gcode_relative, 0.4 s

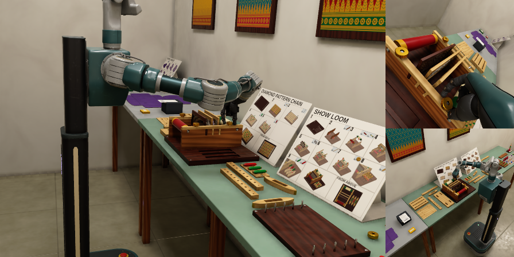R 575 -34 940, 0 -1 -100, -26 97 -1, 7, tips -2 32 125, 31 62 125, 7 45 70, -10 41 63, -22 40 56. Base. Camera -181 -1612 1348, 33 91 -25, 94 -33 5

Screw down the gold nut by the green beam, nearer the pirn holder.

G91 G1 X0.0 Y0.0 Z0.0 A0.0 B0.0 C0.0 S0.0
M100 (thumb) 10.5 6.0 0.4
M100 (index) -4.9 -8.1 -1.9
